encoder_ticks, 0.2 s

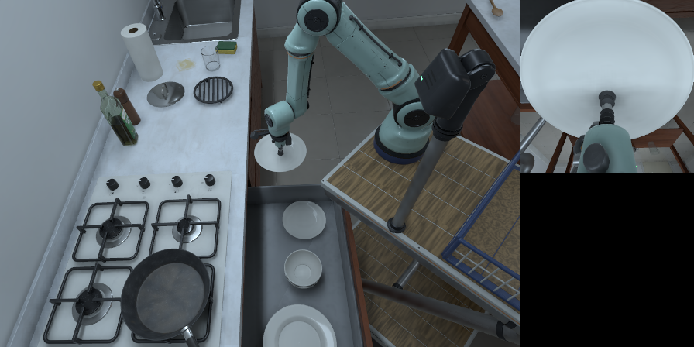R joints -36 40 -7 136 -134 -6 -71, 592 188 403, 0 0 -100, 84 -55 1, 0. Camera 0 761 1392, 47 -37 -80, -70 -71 -9
1633,2505,1968,3593,518,1981,1240,0

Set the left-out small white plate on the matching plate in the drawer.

1741,2588,2112,3605,505,2117,1222,0
